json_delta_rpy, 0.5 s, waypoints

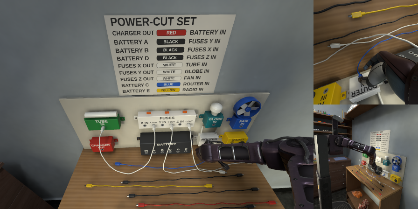R 524 -336 885, 56 -73 -40, 11 54 -83, 13, tips 12 22 104, 13 57 105, 6 37 57, -9 35 51, -18 33 46. Base. Head -8 38. Camera 138 -14 1516, 78 -11 -61, -14 -99 0

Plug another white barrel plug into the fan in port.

{"arm": {"position": {"x": -82.7, "y": -39.3, "z": 38.8}, "rotation": {"roll": 16.5, "pitch": -11.9, "yaw": -28.0}, "thumb": {"thumb_x": 0.5, "thumb_y": -0.5, "thumb_z": -0.5}, "index": {"index_x": -0.7, "index_y": -0.6, "index_z": 0.1}, "middle": {"middle_x": 0.0, "middle_y": 0.0, "middle_z": 5.0}, "ring": {"ring_x": 0.0, "ring_y": -0.8, "ring_z": 3.4}, "little": {"little_x": 0.8, "little_y": -0.6, "little_z": 3.2}}, "base": {"forward": 0.2, "left": 0.0, "turn_left": 0.0}}
